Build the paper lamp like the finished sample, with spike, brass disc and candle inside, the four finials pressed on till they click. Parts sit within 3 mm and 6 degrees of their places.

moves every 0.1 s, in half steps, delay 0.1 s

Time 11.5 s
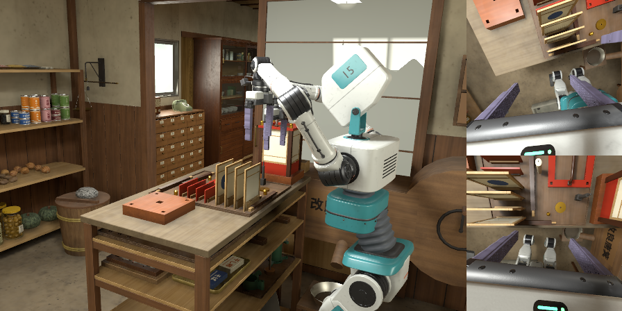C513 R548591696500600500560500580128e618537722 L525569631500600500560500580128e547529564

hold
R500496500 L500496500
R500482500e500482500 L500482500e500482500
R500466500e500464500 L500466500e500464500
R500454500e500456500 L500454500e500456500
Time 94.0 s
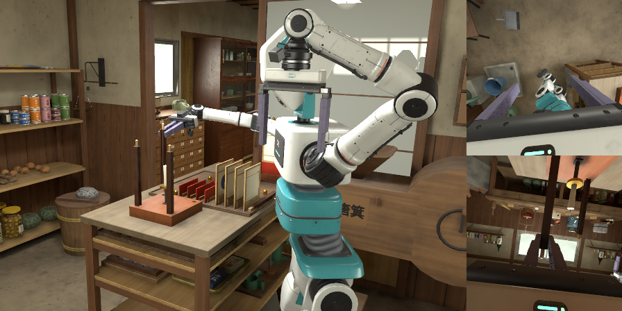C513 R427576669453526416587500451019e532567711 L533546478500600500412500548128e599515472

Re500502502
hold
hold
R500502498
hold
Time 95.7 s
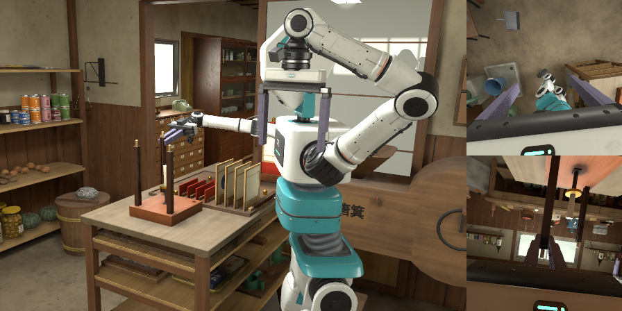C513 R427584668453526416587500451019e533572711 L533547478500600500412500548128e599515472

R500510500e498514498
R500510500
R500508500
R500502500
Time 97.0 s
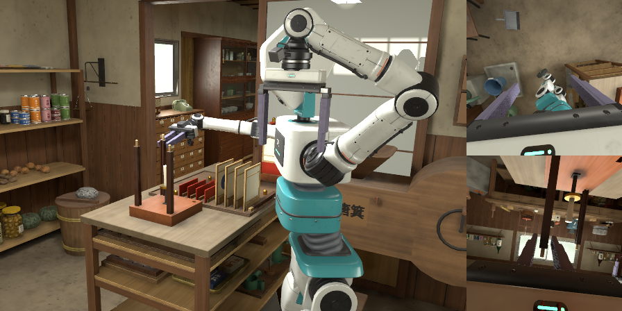C513 R429585672453526416587500451034e533573711 L533547478500600500412500548128e599515472

R508474559525496511500
R491474549538492514500
R477476531546490517500
R467478515550486519500
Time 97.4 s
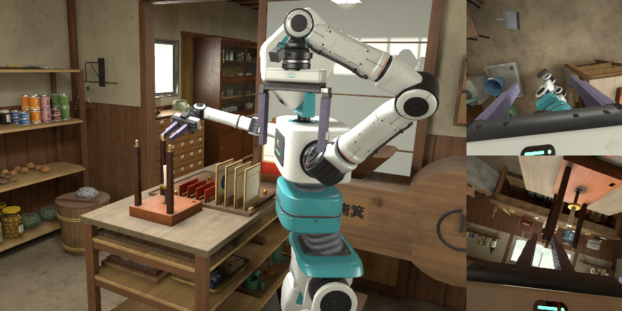C513 R428580682454542422589521459034e527569709 L533546478500600500412500548128e599515472

R465482508550484519500
R464484502550482517500
R464484498550482515500
R465482494550480513500
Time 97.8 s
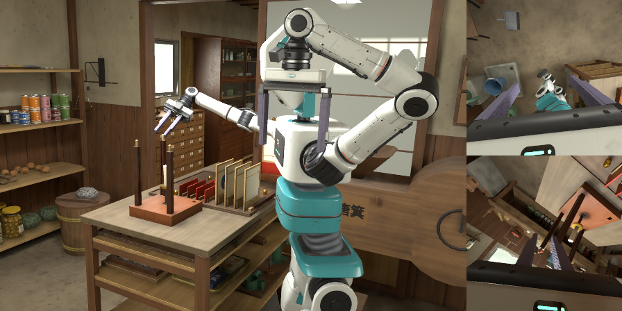C513 R420576683456563436588544483034e515560701 L533546478500600500412500548128e599515472

R469484493549478511500
R477484490549476511500
R489484489549474509500e481456468
R499484486547472507500e489460475
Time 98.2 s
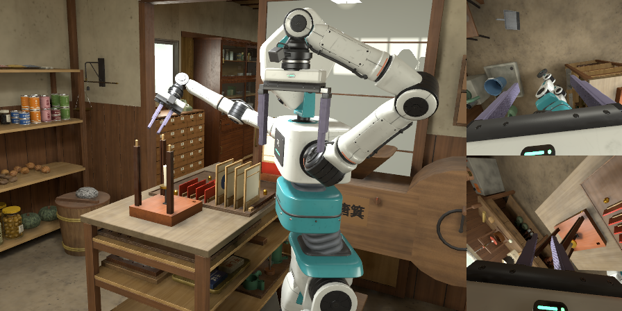C513 R415572681461580455584551518034e507550692 L533547478500600500412500548128e599515472

R506482483547472505500
R512482481547470503500
R518482482546470499500
R522484482544468497500
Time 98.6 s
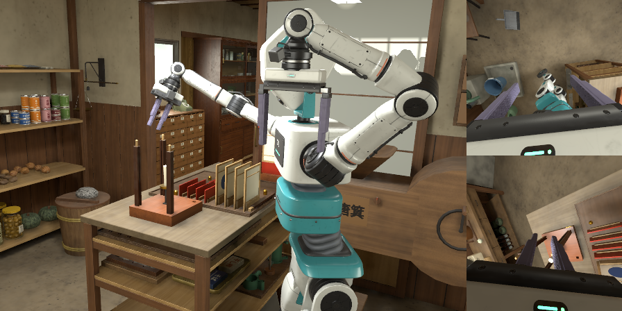C513 R418568677466592478575540553034e505543688 L533546478500600500412500548128e599515472

R522486480542468496500
R524488481540470494500
R524492481535472492500
R523496486529476493500
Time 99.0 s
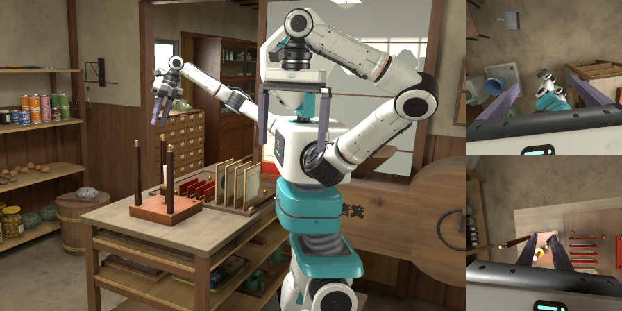C513 R423565673473596499560518578034e504539685 L533547478500600500412500548128e599515472

R521502488525478491500
R517510488519482492500
R513518491516488494500
R508518495510494497500
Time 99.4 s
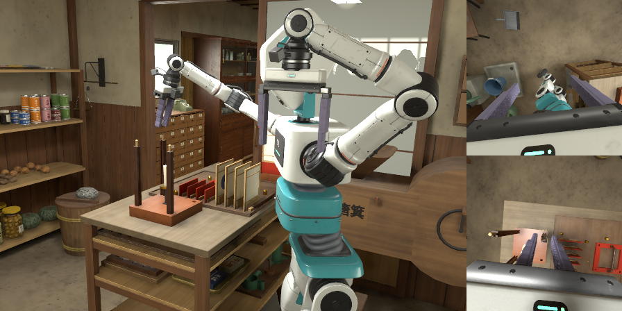C513 R426567670477597512550501587034e504539684 L533547478500600500412500548128e599515472

R504510500
Re504494502
hold
hold
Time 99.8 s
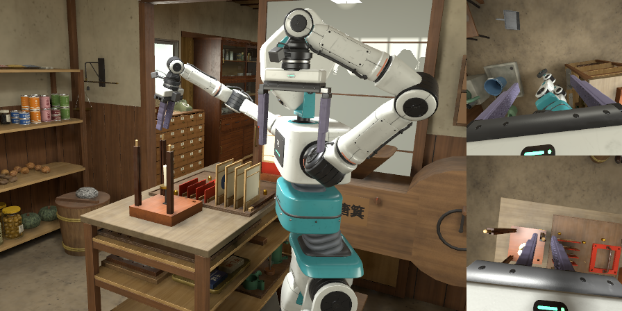C513 R427569670477597513549500587034e505539685 L533547478500600500412500548128e599515472

hold
hold
R500518498
R500538498
R498550502
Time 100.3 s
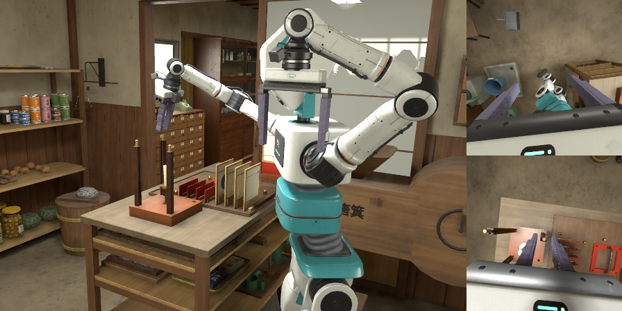C513 R427572670477596513549500587034e505541686 L533547478500600500412500548128e599515472

R500552502
R500550500
R500544500
R500534500
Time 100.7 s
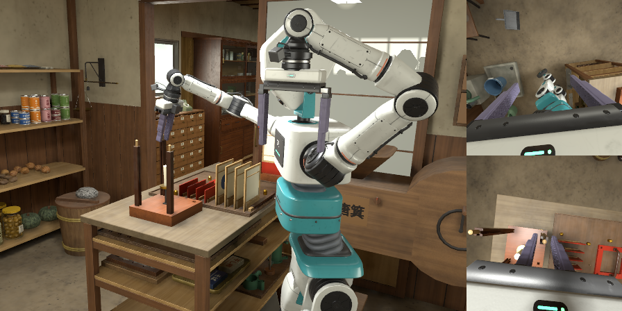C513 R427583670477596513549500587034e506546690 L533546478500600500412500548128e599515472

R500524500500500500466
R500514500
hold
hold
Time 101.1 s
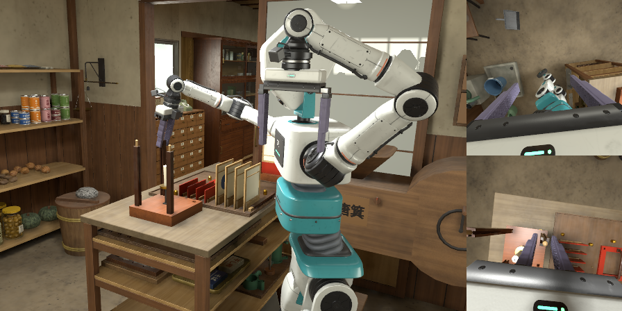C513 R427587670477596513549500587022e506548691 L533546478500600500412500548128e599515472

hold
hold
R500496500
R500478500
R500458500500498500500
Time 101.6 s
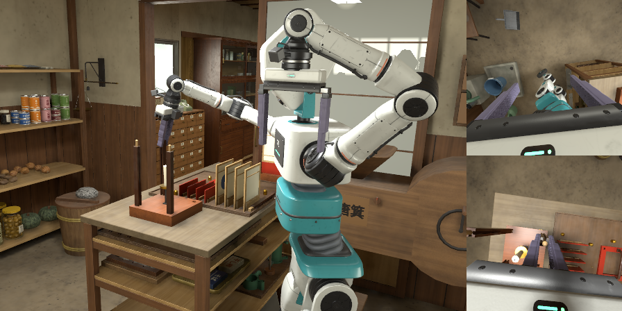C513 R427585670477597513549500587019e506547690 L533546478500600500412500548128e599515472

R500440498500490498500
R502432498500480496500e496462476
R500446498499466494500
R500468500499452494500
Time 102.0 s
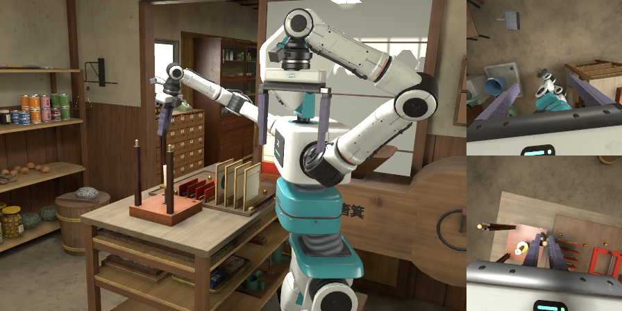C513 R427572670479597509535499594019e505541686 L533547478500600500412500548128e599515472

R500486500499446494500
R500492500499444494500
R500494498500444496500
R500496496500444498500
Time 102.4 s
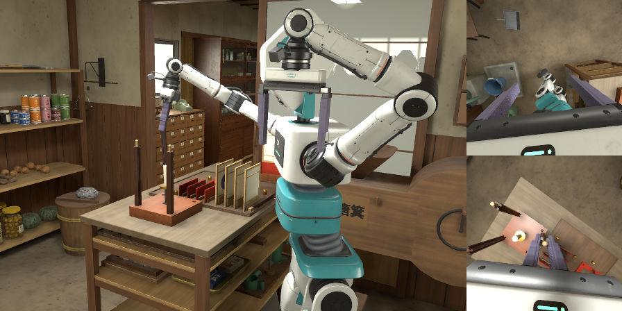C513 R427570670481598500494499600019e504540684 L533546478500600500412500548128e599515472

R500498498498446498500
R500498500498446498500
R500498498498444500500e502496496
R502498498498444502500
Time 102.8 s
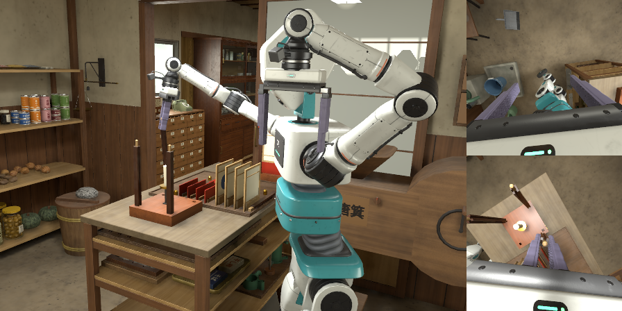C513 R427569669484598490454501589019e503540683 L533546478500600500412500548128e599515472

R502500500496446504500
R500504498496450504500
R500508500496456504500
R500512498496460504500
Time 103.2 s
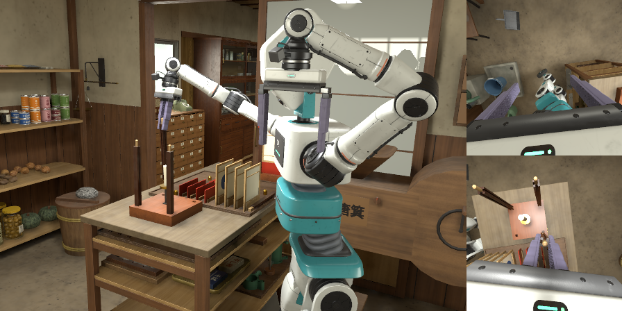C513 R427570669486597482424501565019e502541683 L533546478500600500412500548128e599515472

R500520500496468504500
R500528500498476504500
R500530500498486502500
R500528500
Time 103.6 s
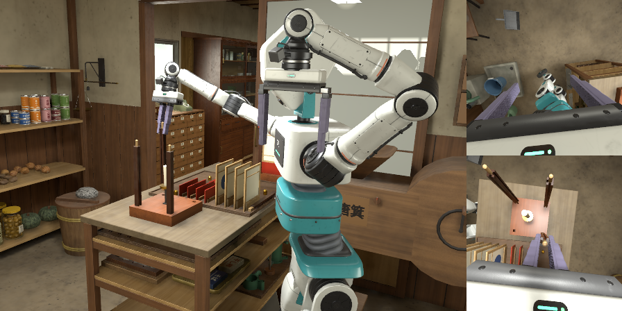C513 R427576669487597478413500550019e502545685 L533546478500600500412500548128e599515472

R502518500500498500500
hold
hold
hold
R498500498
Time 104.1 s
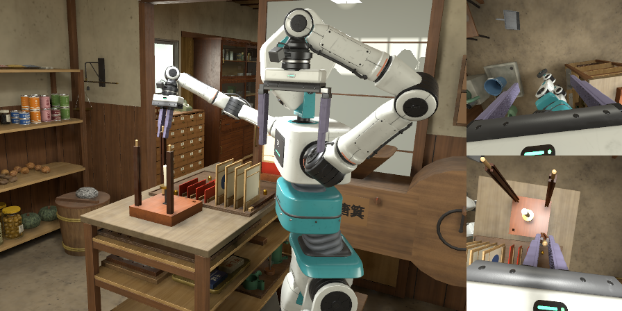C513 R427578669488597477413500549019e503547686 L533546478500600500412500548128e599515472

R498502498
R500506500500502502500
R500510500
R500510502500500500500
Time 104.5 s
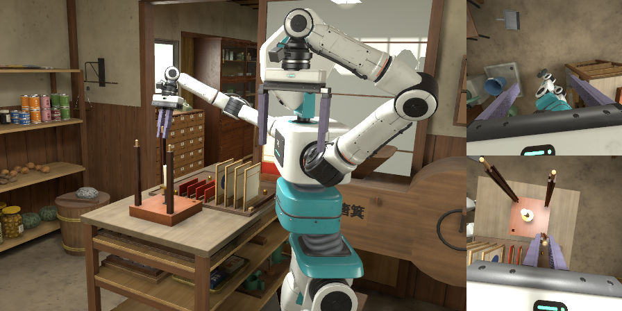C513 R427579669486597478413499550019e503548688 L533547478500600500412500548128e599515472

R500510500
R500514500
R498500502
R498500502
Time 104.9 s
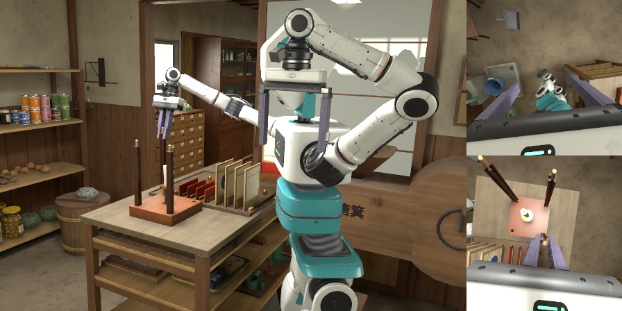C513 R427579669486597478413499549019e503548687 L533547477500600500412500548128e599515472

hold
hold
hold
hold
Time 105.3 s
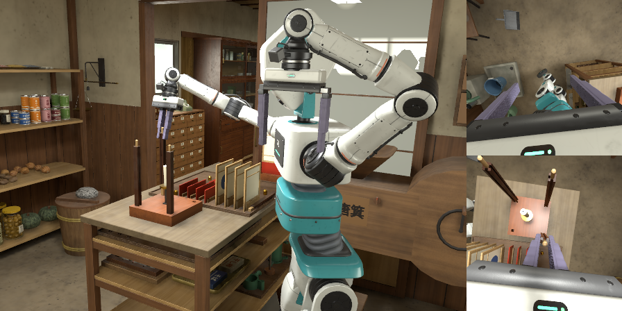C513 R427579669487597478413499549019e503548687 L533546478500600500412500548128e599515472

hold
R502500500
R504500502
R502500502
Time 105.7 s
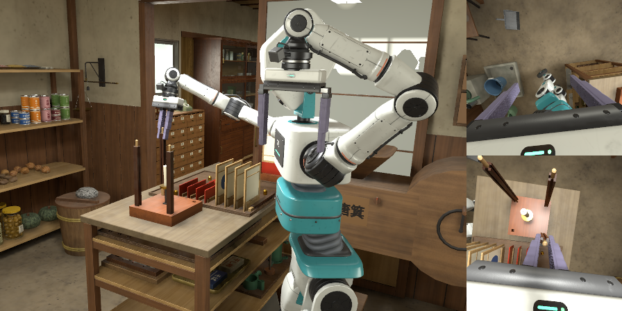C513 R427579669487597478413499549019e504548688 L533546478500600500412500548128e599515472

R500504500
R500508498
R500510500
R500510500500500498500
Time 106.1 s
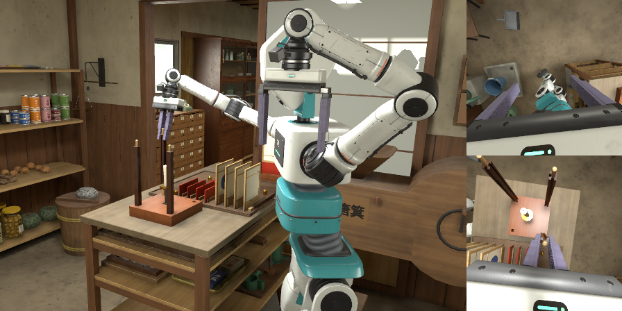C513 R427581669487597478413499549019e504549688 L533546478500600500412500548128e599515472

R500510500
R500512500
R500512500
R500510500
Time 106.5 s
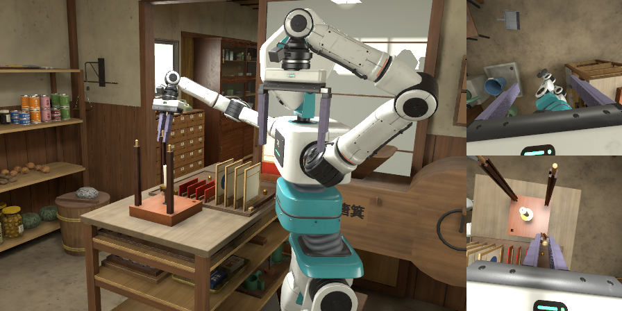C513 R427583669487597478413500549019e504550689 L533546478500600500412500548128e599515472

R502510500
R502510500
R502510500
R500510500
